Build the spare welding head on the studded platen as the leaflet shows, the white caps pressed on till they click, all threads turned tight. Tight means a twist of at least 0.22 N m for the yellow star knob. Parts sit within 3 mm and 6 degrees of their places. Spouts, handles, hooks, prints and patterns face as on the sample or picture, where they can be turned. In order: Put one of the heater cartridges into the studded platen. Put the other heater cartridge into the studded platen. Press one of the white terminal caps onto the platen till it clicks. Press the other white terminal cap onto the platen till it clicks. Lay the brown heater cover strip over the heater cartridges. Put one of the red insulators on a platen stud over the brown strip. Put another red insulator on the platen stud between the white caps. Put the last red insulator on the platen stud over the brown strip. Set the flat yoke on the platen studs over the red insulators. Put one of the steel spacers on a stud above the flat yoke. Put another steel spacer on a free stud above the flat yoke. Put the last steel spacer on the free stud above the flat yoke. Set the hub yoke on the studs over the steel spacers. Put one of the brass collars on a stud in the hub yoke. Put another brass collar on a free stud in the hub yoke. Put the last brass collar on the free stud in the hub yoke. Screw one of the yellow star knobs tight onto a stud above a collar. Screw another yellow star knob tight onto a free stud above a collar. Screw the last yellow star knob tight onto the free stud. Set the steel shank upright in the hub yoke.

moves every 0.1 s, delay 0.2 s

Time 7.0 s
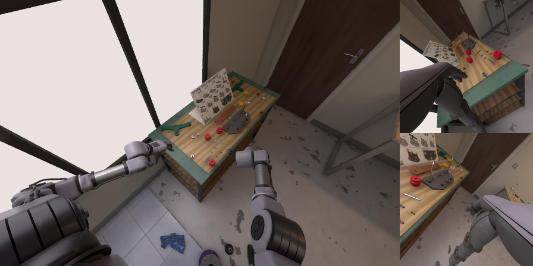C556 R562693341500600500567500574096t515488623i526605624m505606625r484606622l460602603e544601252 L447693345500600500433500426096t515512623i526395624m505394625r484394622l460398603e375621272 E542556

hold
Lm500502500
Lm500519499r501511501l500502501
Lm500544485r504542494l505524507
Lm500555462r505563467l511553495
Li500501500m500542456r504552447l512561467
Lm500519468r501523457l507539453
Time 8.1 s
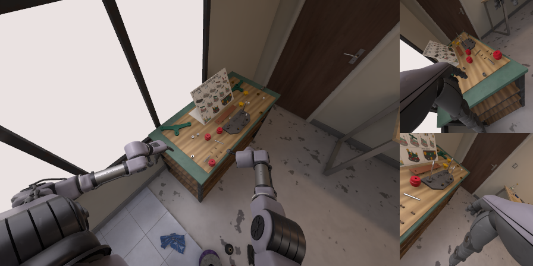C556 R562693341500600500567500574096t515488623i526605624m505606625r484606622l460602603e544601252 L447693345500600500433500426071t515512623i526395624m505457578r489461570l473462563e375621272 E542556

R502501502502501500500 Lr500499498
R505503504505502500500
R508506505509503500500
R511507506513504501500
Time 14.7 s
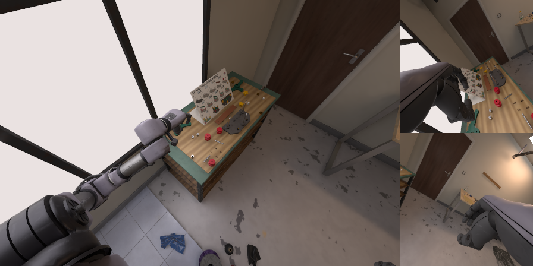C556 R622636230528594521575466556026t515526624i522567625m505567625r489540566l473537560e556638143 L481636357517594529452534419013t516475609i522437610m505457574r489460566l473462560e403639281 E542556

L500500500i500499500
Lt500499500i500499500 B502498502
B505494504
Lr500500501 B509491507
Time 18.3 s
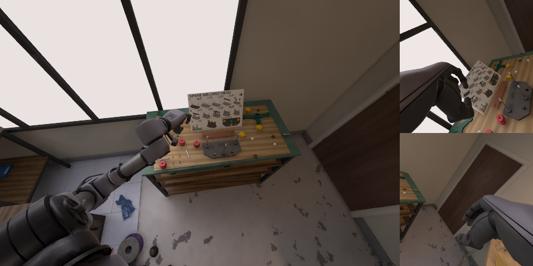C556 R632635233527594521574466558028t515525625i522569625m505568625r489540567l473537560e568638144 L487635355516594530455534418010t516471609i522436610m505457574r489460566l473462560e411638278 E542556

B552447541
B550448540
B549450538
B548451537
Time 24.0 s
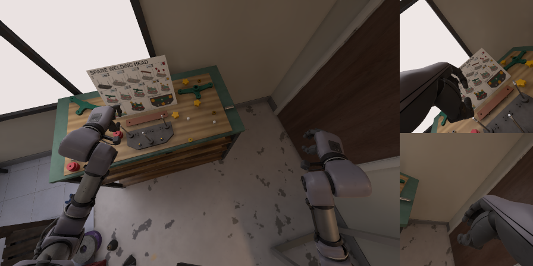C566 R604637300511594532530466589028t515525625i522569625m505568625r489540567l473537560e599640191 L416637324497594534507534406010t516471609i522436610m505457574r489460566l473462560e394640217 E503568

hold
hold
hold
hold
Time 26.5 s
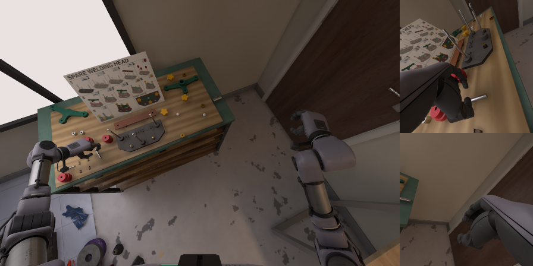C568 R596635311507594534520466592028t515525625i522569625m505568625r489540567l473537560e603638202 L354703301501600500438501421010t516471609i522436610m505457574r489460567l473462560e381622226 E500569

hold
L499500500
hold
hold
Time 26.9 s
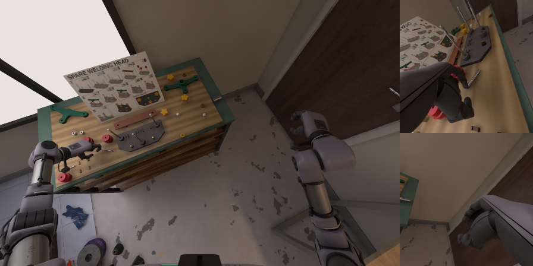C568 R596635311507594534520466592028t515525625i522569625m505568625r489540567l473537560e603638202 L354704301500600500439500421010t516471609i522436610m505457574r489460567l473462560e381622226 E500569

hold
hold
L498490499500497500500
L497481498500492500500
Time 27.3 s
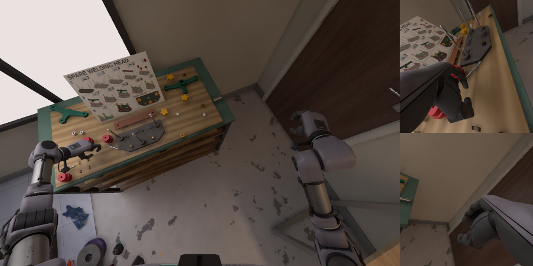C568 R596635311507594533520466592028t515525625i522569625m505568625r489540567l473537560e603638202 L354704301500600500439500421010t516471609i522436610m505457574r489460567l473462560e381622226 E500569

L494477496500487500500
L492480495500483500500
L490483494500480500500
L488486493500480500500
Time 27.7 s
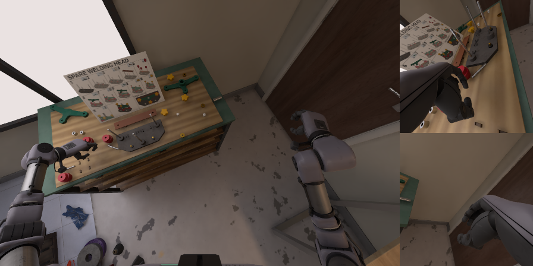C568 R596635311507594533520466592028t515525625i522569625m505568625r489540567l473537560e603638202 L351696299500600499452499412010t516471609i522436610m505457574r489460567l473462560e375618215 E500569

L486490491501480500500
L485492491501480500500
L484495490501480500500
L483497490500480500500
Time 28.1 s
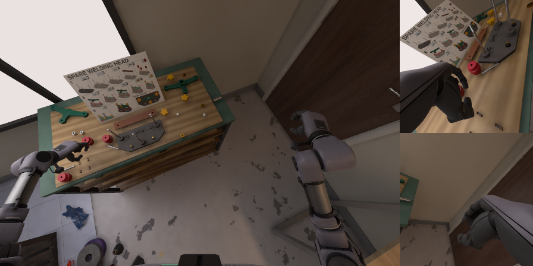C568 R596635311507594533520466592028t515525625i522569625m505568625r489540567l473537560e603637202 L346691296500600500479500402010t516471609i522436610m505457574r489460567l473462560e370610205 E500569

L483500490500480500500
L483502490500479500500
L483503490500480500500
L483504489500480500500
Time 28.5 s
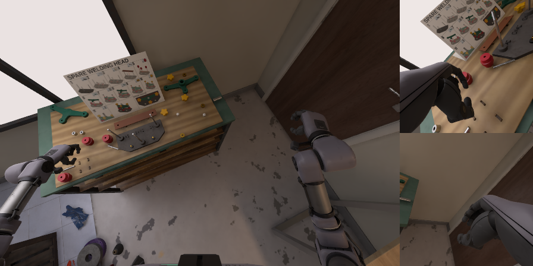C568 R596635311507594533520466592028t515525625i522569625m505568625r489540567l473537560e603638202 L339690292500600500507500400010t516471609i522436610m505457574r489460567l473462560e368607200 E500569

L483505490500479500500
L484506490500479500500
L484507490501479500500
L483508490500480500500
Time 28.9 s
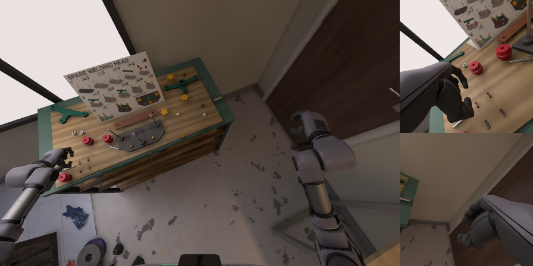C568 R596635311507594533520466592028t515525625i522569625m505568625r489540567l473537560e603638202 L332692288500600500535500406010t516471609i522436610m505457574r489460567l473462560e369609197 E500569

L484509490500480500500
L484510491500479500500
L485512490500480501500
L485514491500481501500
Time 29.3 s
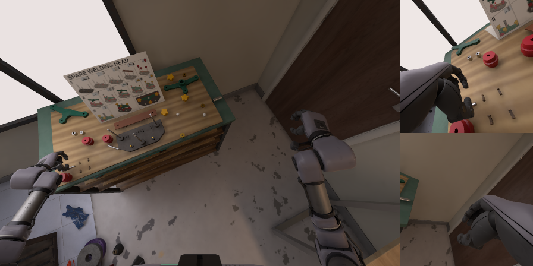C568 R596635311507594534520466592028t515525625i522569625m505568625r489540567l473537560e603638202 L325696284501600500560500420010t516471609i522436610m505457574r489460567l473462560e373614197 E500569

L487517492500486500500
L490519494500491500500
L494513497
L498506499
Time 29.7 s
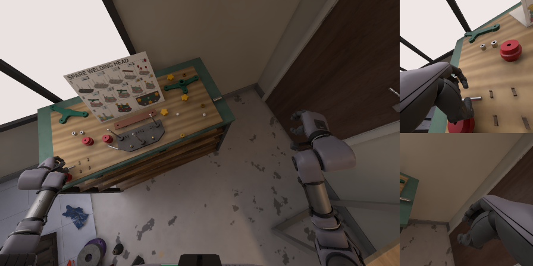C568 R596635311507594534520466592028t515525625i522569625m505568625r489540567l473537560e603638202 L320702281501600500576500434010t516471609i522436610m505457574r489460567l473462560e378621200 E500569

hold
hold
L500505500500499500500
L499510501
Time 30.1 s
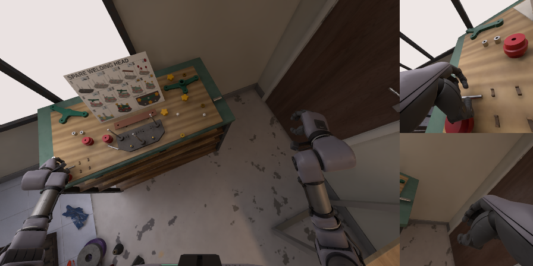C568 R596635311507594534520466592028t515525625i522569625m505568625r489540567l473537560e603638202 L319704281500600500576500435010t516471609i522436610m505457574r489460567l473462560e379623201 E500569

L499515501
L499517501
L500515500
L500510500
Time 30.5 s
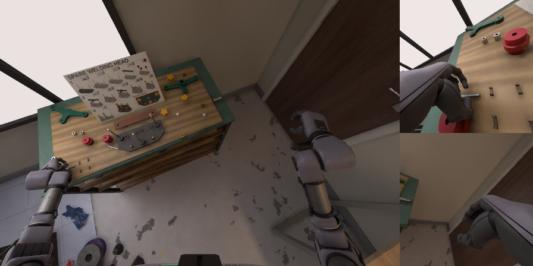C568 R596635311507594534520466592028t515525625i522569625m505568625r489540567l473537560e603638202 L319709281500600500577500436010t516471609i522436610m505457574r489460567l473462560e382626206 E500569

L500504500
hold
Lt500499500
hold
Li500501500
